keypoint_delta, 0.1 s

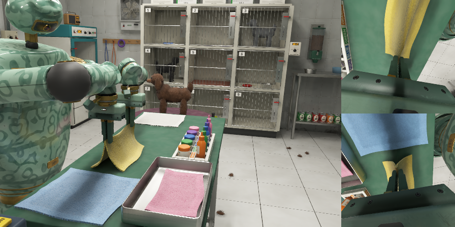R -198 326 942, 1 100 0, -97 0 23, 5. L -150 325 1136, 0 100 -1, -98 1 22, 5. Base. Camera 430, 1 24 97, 100 -3 0

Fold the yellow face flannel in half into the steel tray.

R501475500495501501504501499 L502475501502501497493501499 B500500500
